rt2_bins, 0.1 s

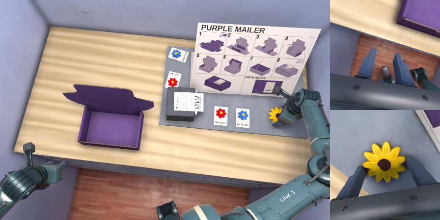R 280 -710 26, 2 -1 -100, 56 -83 2, 78. L 426 136 150, 30 -16 -94, -44 -90 2, 33. Base. Camera 193 -166 1026, 29 -12 -95, -40 -91 -1

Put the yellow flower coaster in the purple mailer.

0 128 128 141 128 128 128 83 128 128 128 128 128 128 178 128 128 128
